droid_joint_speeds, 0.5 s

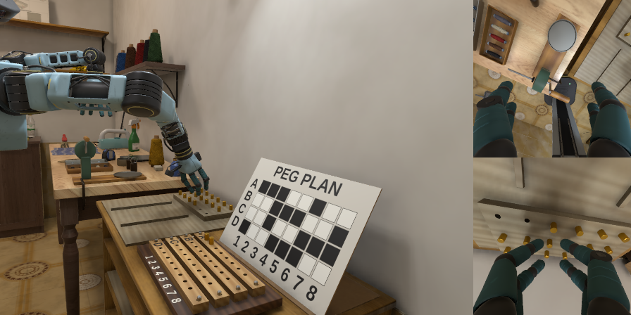R joints 97 63 -118 97 -114 52 151, 563 -367 89, 42 -12 -90, 27 96 0, 23, tips 19 -20 131, 19 20 131, -19 20 131, -19 -20 131. L joints 117 31 -97 88 -67 97 -32, 480 111 339, 0 0 -100, 0 -100 0, 112, tips 19 66 131, 19 -66 131, -19 -66 131, -19 66 131. Torso joints 663. Base. Camera -326 -1101 383, 83 54 -15, 55 -84 4

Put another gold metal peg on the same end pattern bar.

[-0.04, -0.03, 0.00, -0.05, 0.00, -0.03, -0.02, 0.80, 0.000, 0.000, 0.000, 0.000, 0.000, 0.000, 0.000, 0.000, 0.000, 0.000, 0.000, 0.000, 0.00, 0.00, 0.00, 0.00, 0.00, 0.00, 0.00, 0.00, 0.000, 0.000, 0.000, 0.000, 0.000, 0.000, 0.000, 0.000, 0.000, 0.000, 0.000, 0.000, 0.000, 0.000, 0.000, 0.000]
